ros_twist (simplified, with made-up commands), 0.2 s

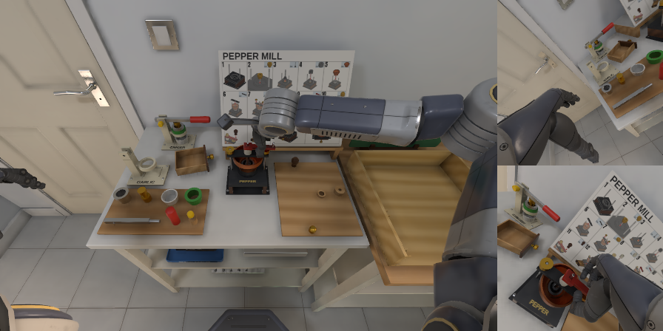R 550 -25 154, 3 2 -100, 99 10 3, 13, tips 17 27 106, 18 67 108, 6 44 72, -10 41 61, -22 39 56. L 328 479 197, 0 0 -100, -100 0 0, 96, tips 15 12 123, 21 -106 124, 4 -106 125, -13 -107 122, -28 -104 102. Base. Head 0 49. Camera 111 2 579, 66 0 -75, 0 -100 0

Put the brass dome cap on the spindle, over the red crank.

right_twist: {linear: {x: 0.001, y: 0.000, z: 0.049}, angular: {x: 0.00, y: 0.00, z: 0.00}}
right_gripper: {position: 0.013}
right_thumb: {thumb_x: 0.000, thumb_y: 0.000, thumb_z: 0.000}
right_index: {index_x: 0.000, index_y: 0.000, index_z: 0.000}
right_middle: {middle_x: 0.000, middle_y: -0.003, middle_z: 0.005}
right_ring: {ring_x: 0.000, ring_y: 0.003, ring_z: 0.007}
right_little: {little_x: 0.000, little_y: 0.001, little_z: 0.007}
left_twist: {linear: {x: 0.000, y: 0.000, z: 0.000}, angular: {x: 0.00, y: 0.00, z: 0.00}}
left_gripper: {position: 0.096}
left_thumb: {thumb_x: 0.000, thumb_y: 0.000, thumb_z: 0.000}
left_index: {index_x: 0.000, index_y: 0.000, index_z: 0.000}
left_middle: {middle_x: 0.000, middle_y: 0.000, middle_z: 0.000}
left_ring: {ring_x: 0.000, ring_y: 0.000, ring_z: 0.000}
left_little: {little_x: 0.000, little_y: 0.000, little_z: 0.000}
cmd_vel: {linear: {x: 0.000, y: 0.000}, angular: {z: 0.00}}
head: {pan: 0.00, tilt: 0.00}
